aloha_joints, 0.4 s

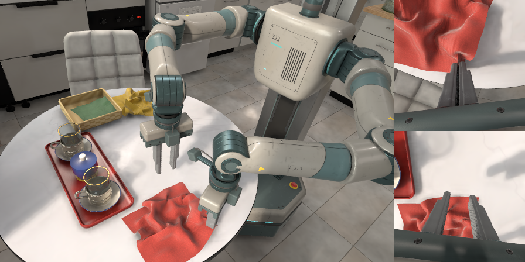R joints 95 4 -94 62 -84 89 -18, 712 25 817, -1 0 -100, -96 26 1, 35. L joints 89 32 -90 78 89 -89 -27, 713 224 774, 0 0 -100, -95 -30 0, 2. Torso joints 536. Camera 1058 428 1409, -58 -50 -64, -72 69 11
[1.548, 0.564, -1.569, 1.363, 1.549, -1.554, -0.469, 0.02, 1.653, 0.078, -1.649, 1.077, -1.461, 1.549, -0.309, 0.28, 0.536]

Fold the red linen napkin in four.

[1.556, 0.616, -1.573, 1.397, 1.556, -1.557, -0.682, 0.04, 1.624, -0.033, -1.658, 0.946, -1.477, 1.527, -0.329, 0.28, 0.535]
